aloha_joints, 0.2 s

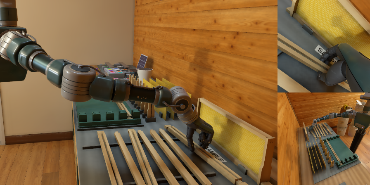R joints 57 66 -61 50 93 -45 -18, 596 -585 894, 0 3 -100, 99 -11 0, 20, tips 15 29 124, 24 64 125, 6 64 125, -10 41 60, -21 39 54. Torso joints 721. Base. Camera -34 -1239 1323, 48 84 -25, 87 -49 3
[1.001, 1.153, -1.066, 0.871, 1.627, -0.786, -0.312, 0.21, 0.015, 0.029, 0.124, 0.024, 0.064, 0.125, 0.006, 0.064, 0.125, -0.010, 0.041, 0.060, -0.021, 0.039, 0.054, 0.721, 0.000, 0.000, 0.000]

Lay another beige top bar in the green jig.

[1.001, 1.153, -1.066, 0.871, 1.627, -0.787, -0.312, 0.05, 0.016, 0.048, 0.118, 0.022, 0.054, 0.122, 0.006, 0.054, 0.121, -0.010, 0.042, 0.057, -0.021, 0.040, 0.052, 0.721, 0.000, 0.000, 0.000]
